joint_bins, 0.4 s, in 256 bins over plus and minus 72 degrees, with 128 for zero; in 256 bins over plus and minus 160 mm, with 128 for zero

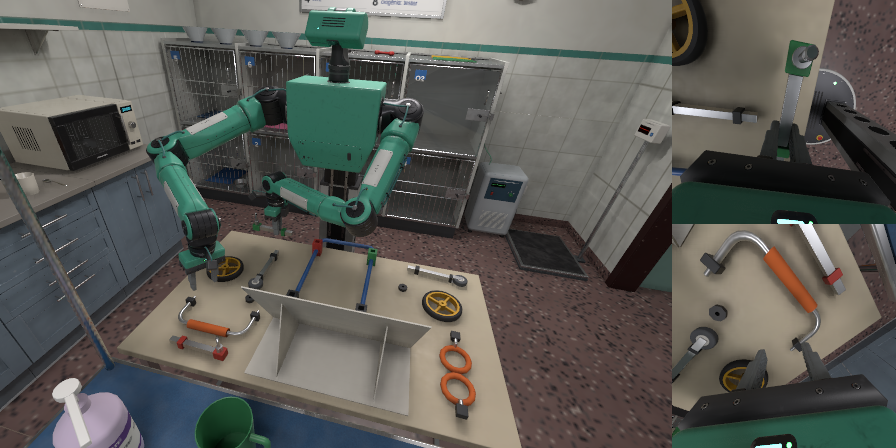R joints 67 40 -86 89 -113 87 -7, 614 -256 117, -1 -15 -99, 85 -53 7, 52. L joints 54 -10 -104 103 -126 92 23, 238 -180 80, 1 0 -100, -100 6 -1, 15. Torso joints 760. Base. Camera 1205 249 761, -84 -17 -52, -23 97 5

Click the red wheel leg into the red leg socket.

134 108 125 93 130 125 86 122 128 128 128 128 128 128 128 1 128 128 128 128
